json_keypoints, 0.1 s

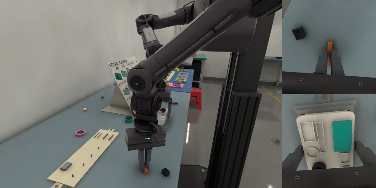R 289 54 43, 0 0 -100, 96 -27 0, 102. L 345 384 17, 0 0 -100, 96 28 0, 7. Base. Camera 350 836 391, 2 -95 -31, -100 -3 3
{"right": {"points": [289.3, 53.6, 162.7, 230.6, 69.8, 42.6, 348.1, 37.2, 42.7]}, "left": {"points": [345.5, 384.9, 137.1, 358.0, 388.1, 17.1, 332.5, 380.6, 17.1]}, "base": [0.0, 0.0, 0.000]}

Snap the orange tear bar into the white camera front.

{"right": {"points": [289.8, 52.5, 176.1, 231.0, 68.8, 56.0, 348.6, 36.2, 56.1]}, "left": {"points": [345.9, 383.8, 150.1, 355.3, 386.1, 30.1, 336.1, 380.4, 30.1]}, "base": [-0.1, -0.1, 0.000]}
